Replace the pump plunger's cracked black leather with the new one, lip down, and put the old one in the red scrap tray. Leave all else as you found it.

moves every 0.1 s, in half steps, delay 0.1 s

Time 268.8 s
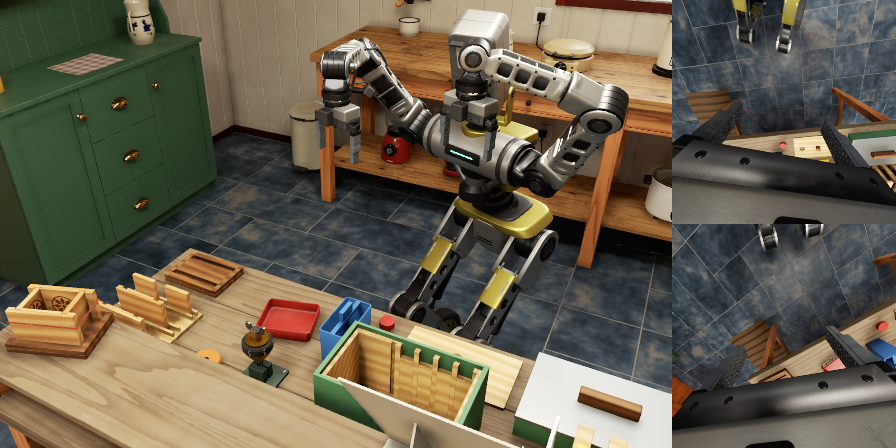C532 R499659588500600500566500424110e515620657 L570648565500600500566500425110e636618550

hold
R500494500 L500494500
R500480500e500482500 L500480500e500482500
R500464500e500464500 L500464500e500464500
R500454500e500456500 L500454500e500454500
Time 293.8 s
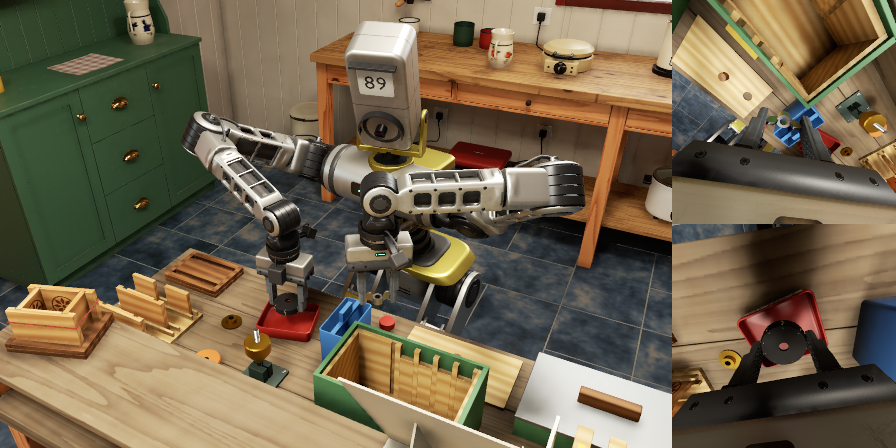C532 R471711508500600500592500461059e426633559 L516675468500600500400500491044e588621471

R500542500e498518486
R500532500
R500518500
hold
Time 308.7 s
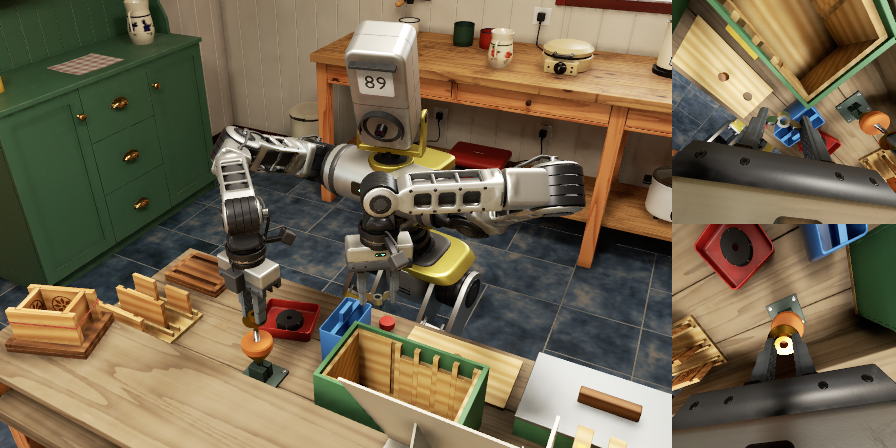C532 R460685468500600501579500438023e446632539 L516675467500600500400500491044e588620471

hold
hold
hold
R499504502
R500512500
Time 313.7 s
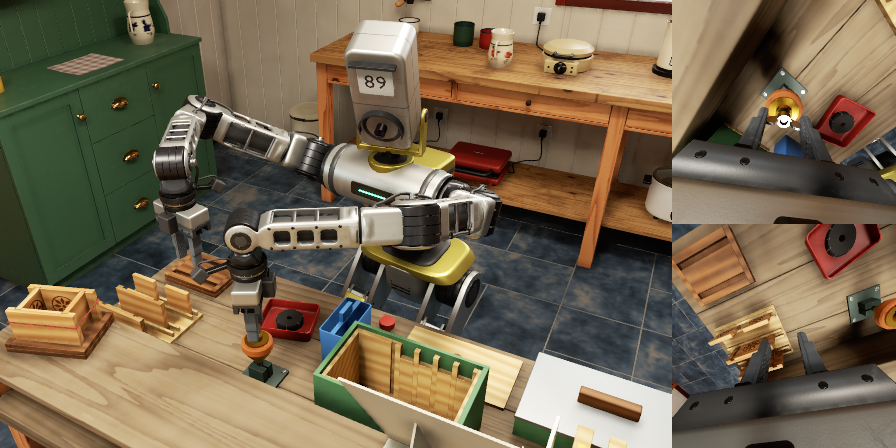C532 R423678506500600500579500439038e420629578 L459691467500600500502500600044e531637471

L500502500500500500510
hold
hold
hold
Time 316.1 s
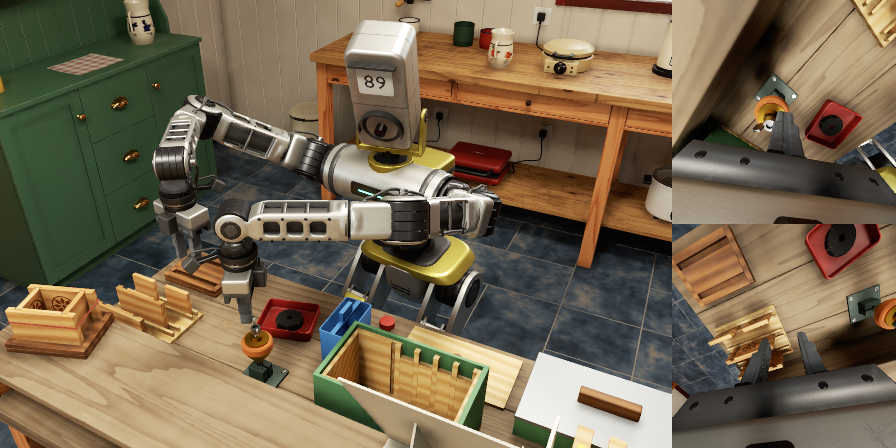C532 R423678506500600500579500439038e420629578 L456688472500600499500501600000e527637475

L561500466501498498500
L528500441501498498500
L488502433500498500500
L454502452
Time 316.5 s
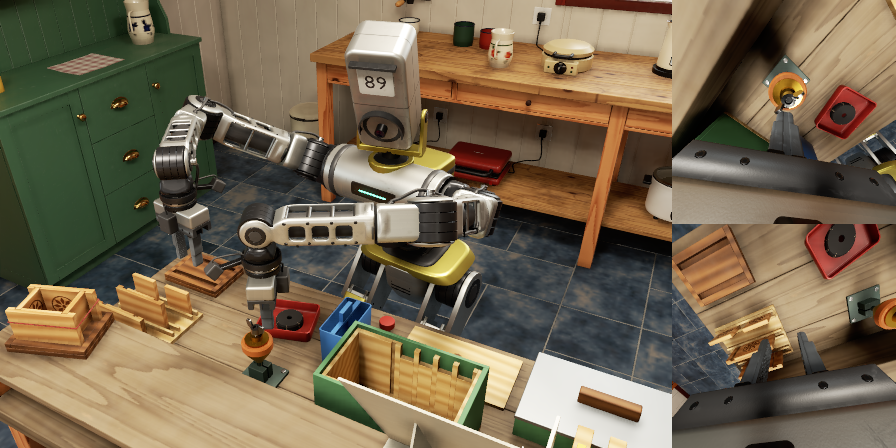C532 R423678506500600500579500439038e420629578 L465688465500600500499500600000e538634469

L434502485500498500500
L439500527
L461500558499498502500
L502500567499498502500
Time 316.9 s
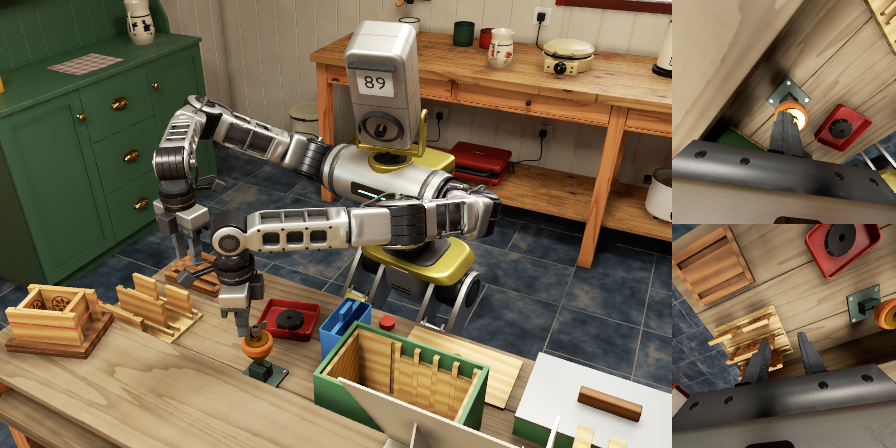C532 R423678506500600500579500439038e420629578 L454689464500600500497500600000e526639475

L538500559500498500500
L564500521
L568500484
L543500450501498498500
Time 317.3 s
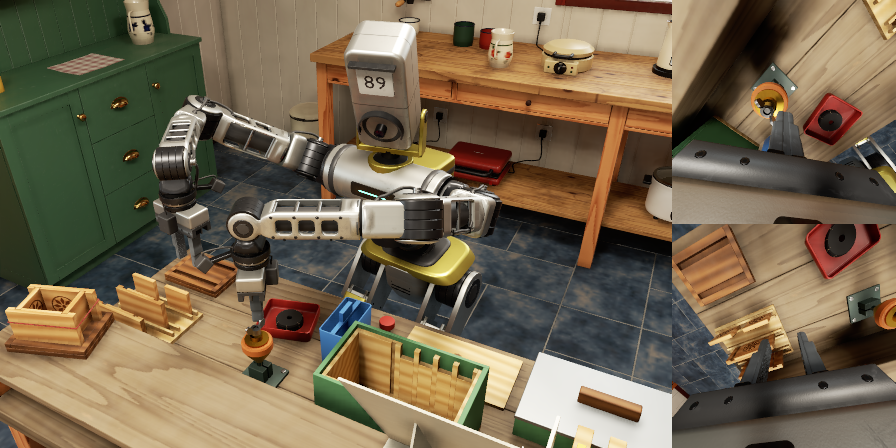C532 R423678506500600500579500439038e420629578 L462689472500600500496500600000e533634472

L508502433
L468502440500496500500
L440502467
L434502510
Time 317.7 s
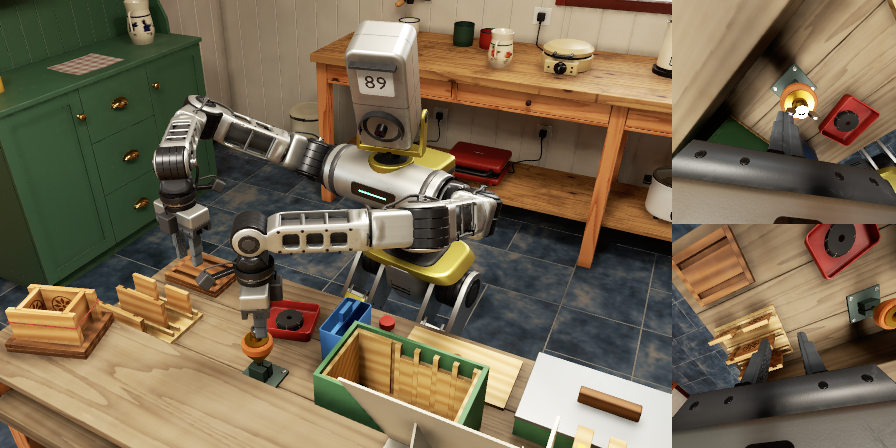C532 R423678506500600500579500439038e420629578 L461689461500600501494499600000e535637469

L448500546
L484500563500498500500
L521500564e527470491
L554500538500498500500
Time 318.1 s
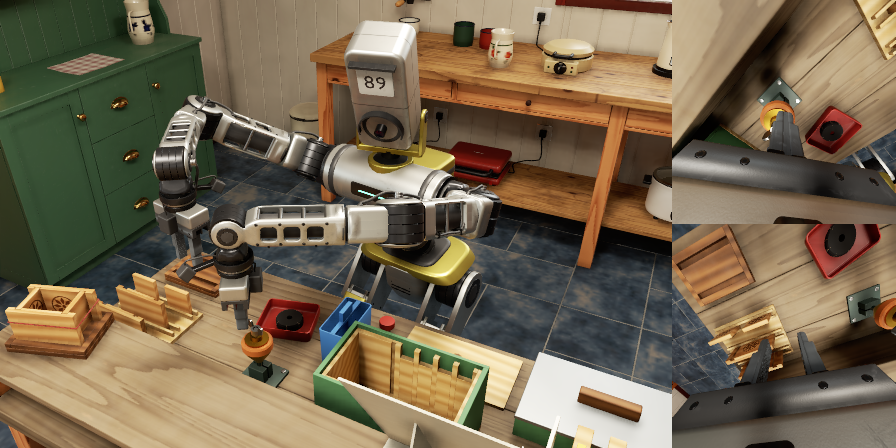C532 R423678506500600500579500439038e420629578 L454689470500600500493500600000e525638476

L568500504
L555500464
L527500438500498500500
L484500435
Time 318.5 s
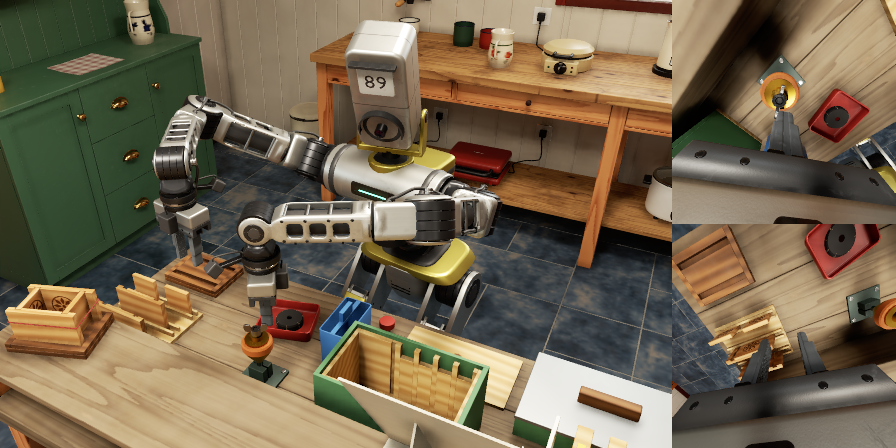C532 R423678506500600500579500439038e420629578 L465689468500600500493500600000e537634470

L453502449500498500500
L436502491500498500500
L438502528
L465500559500498500500
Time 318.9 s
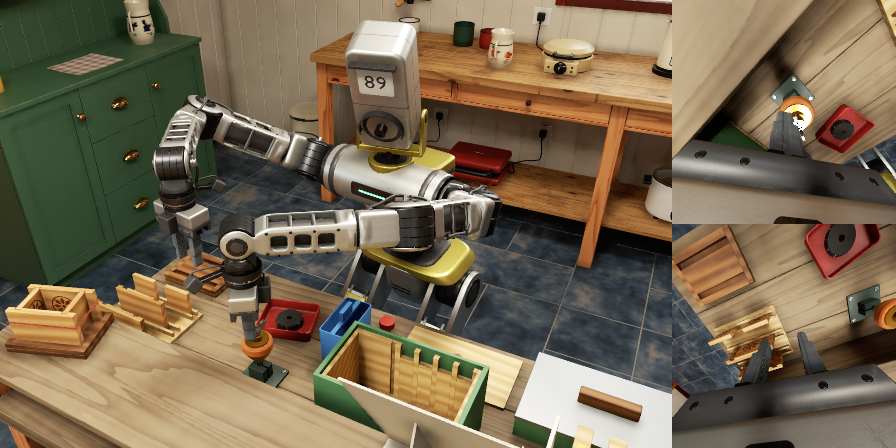C532 R423678506500600500579500439038e420629578 L456689462500600500491500600000e529638473

L503500568500498500500
L539500548
L558496517500498500500
L541482499
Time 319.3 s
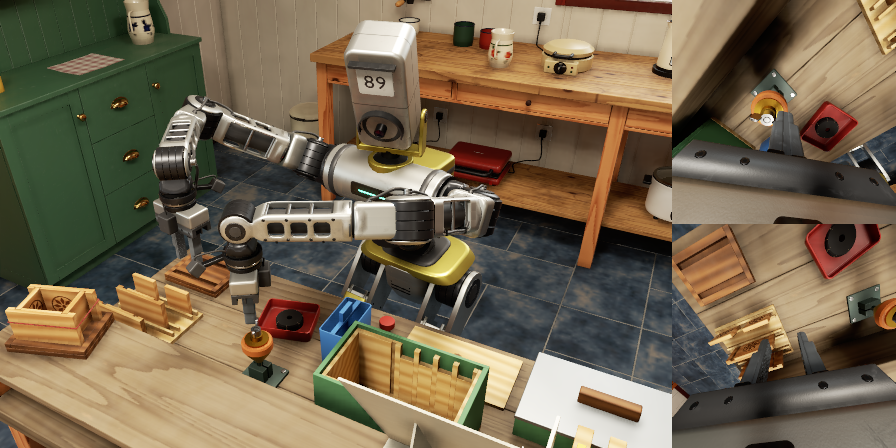C532 R423678506500600500579500439038e420629578 L458690472500600500490500600000e529636474

L512466494500500500527
L491474478
L484490465
L489502471
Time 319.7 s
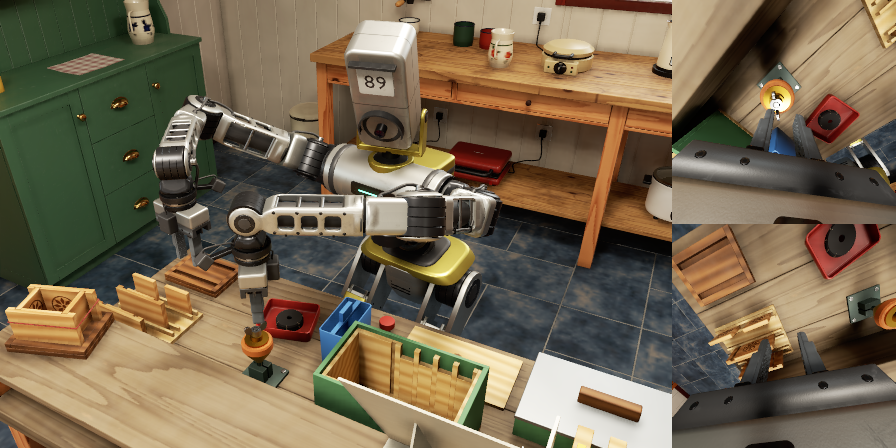C532 R423678506500600500579500439038e420629578 L461685469500600500490500599027e533633472

L496502489
hold
hold
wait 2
L500524500
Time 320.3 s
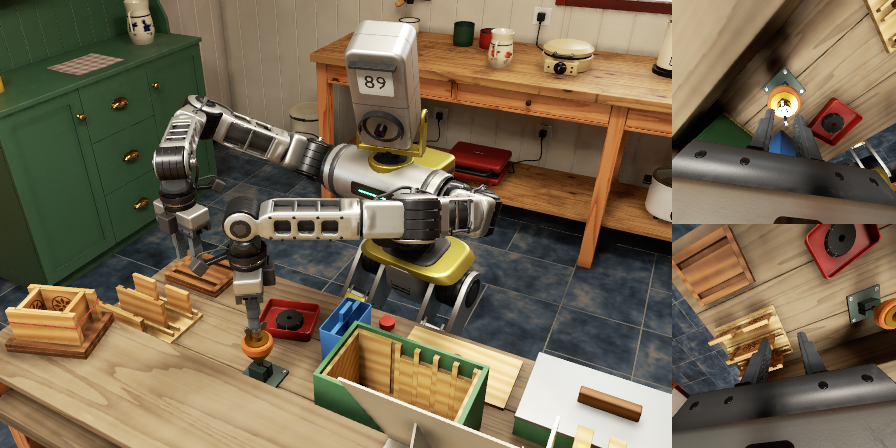C532 R423678506500600500579500439038e420629578 L460685467500600500490500599027e532635473

L499544502500504500500
L500536500500532500500e498512493
L500512500500564500500e500506497
L500500500500580500500
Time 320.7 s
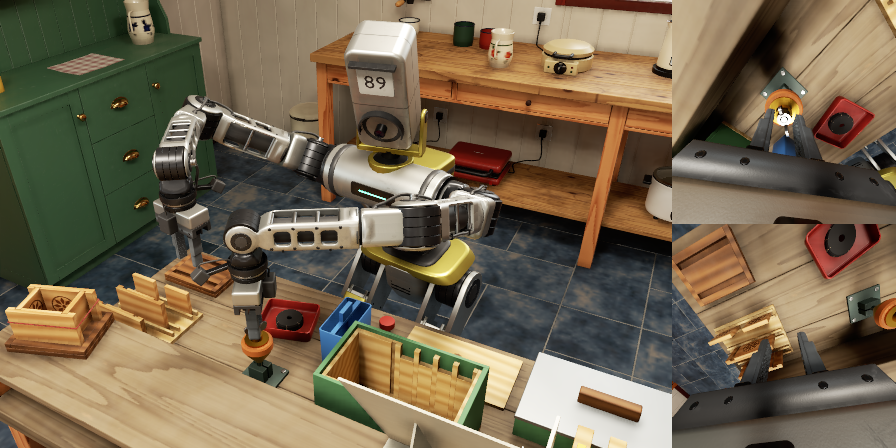C532 R423678506500600500579500439038e420629578 L460691467500600500506500600027e532637471

L500500500500580500500
L500500500500568500500
L500500500500556500500
L500500500500548500500
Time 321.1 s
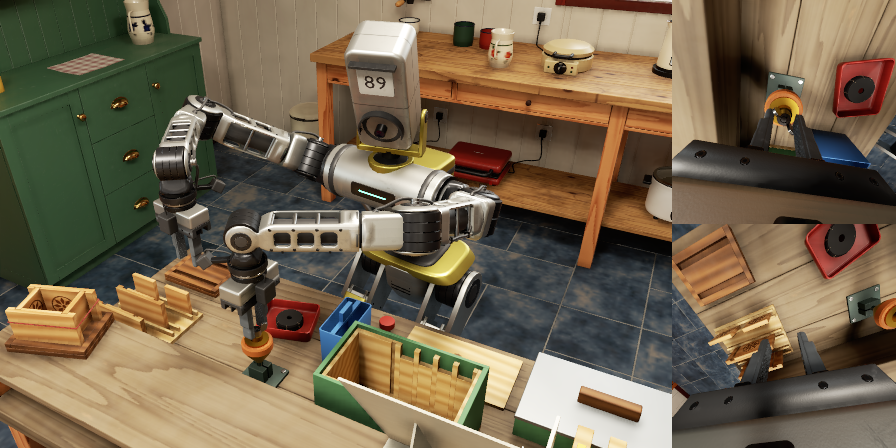C532 R423678506500600500579500439038e420629578 L460691467500600500556500583027e532639471

L500500500500544500500
L500500500500536500500
L500500500500498500500
hold
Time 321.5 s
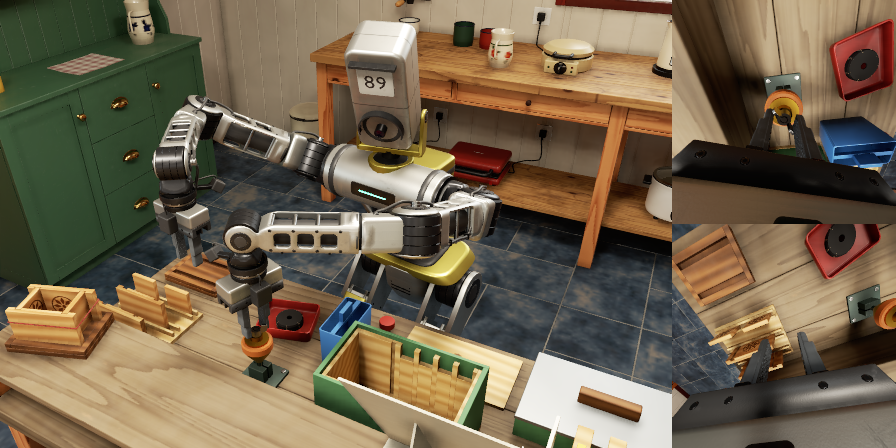C532 R423678506500600500579500439038e420629578 L459691467500600500575500566028e532640470

hold
hold
hold
L500492500500486500506
L502480501500472500527
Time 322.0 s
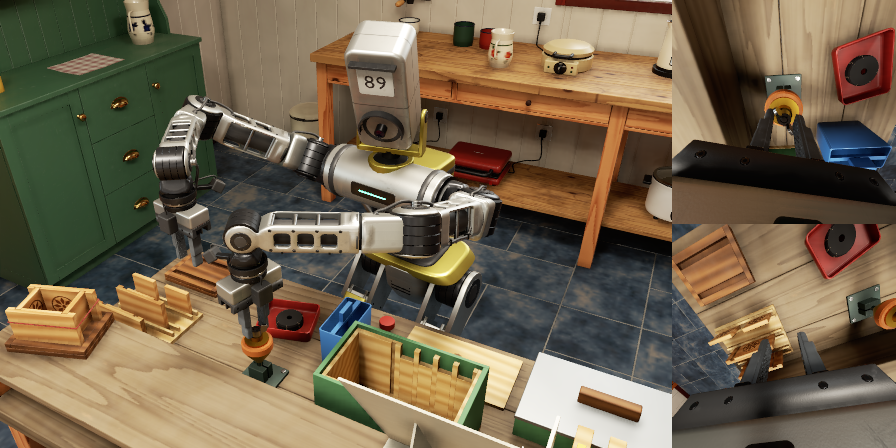C532 R423678506500600500579500439038e420629578 L459691467500600500570500571027e532640470

L504452505500478500500
L507428510500492500518
L517418523
L527422533500500500511
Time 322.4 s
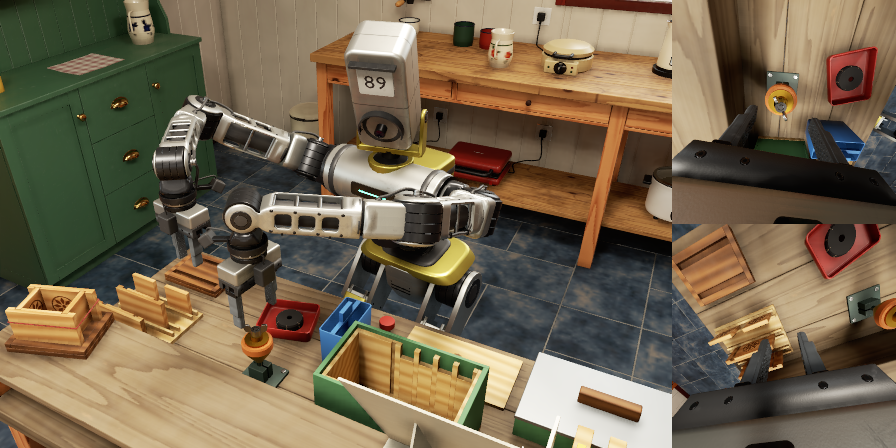C532 R423678506500600500579500439038e420629578 L461679468500600500561500579072e532635472

L527434533
L522450527
L514470518
L507486508
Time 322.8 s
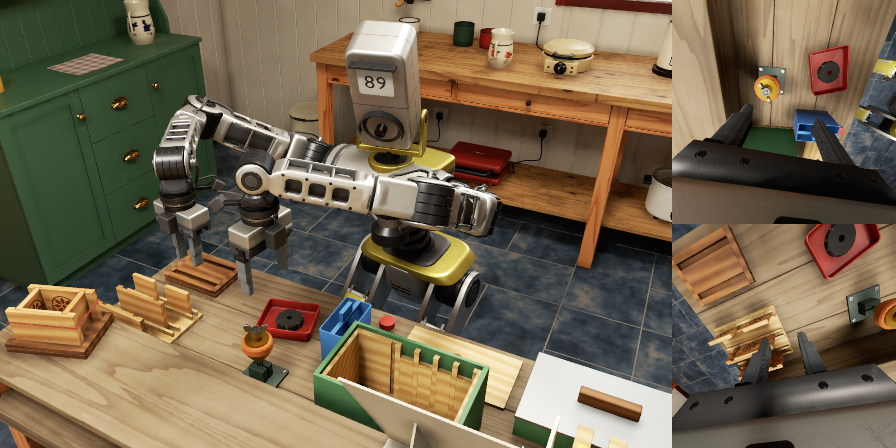C532 R423678506500600500579500439038e420629578 L466667475500600500561501579083e536628474

L502494504
hold
hold
hold
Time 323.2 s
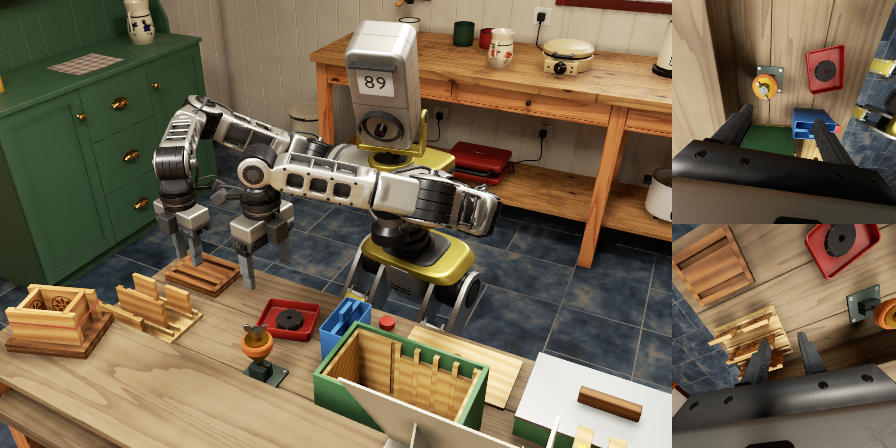C532 R423678506500600500579500439038e420629578 L466665476500600500561500579083e537627474

hold
hold
hold
hold
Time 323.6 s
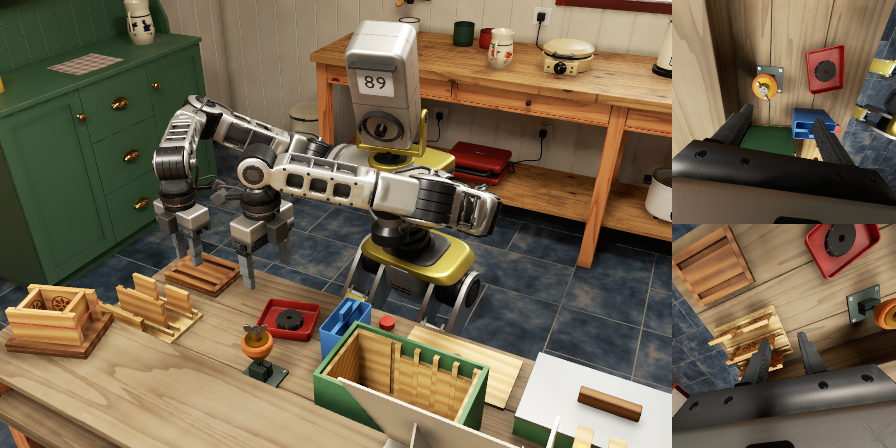C532 R423678506500600500579500439038e420629578 L466665476500600500561500579083e537627474

hold
hold
hold
hold
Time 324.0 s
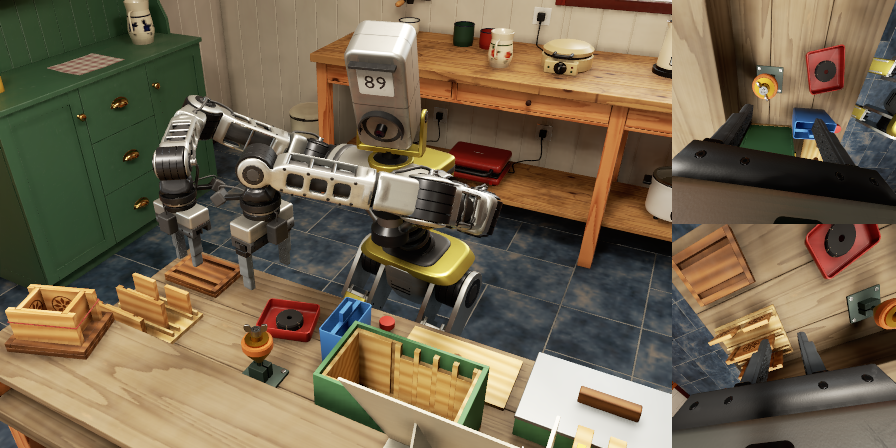C532 R423678506500600500579500439038e420629578 L466665476500600500561500579083e537627474

done
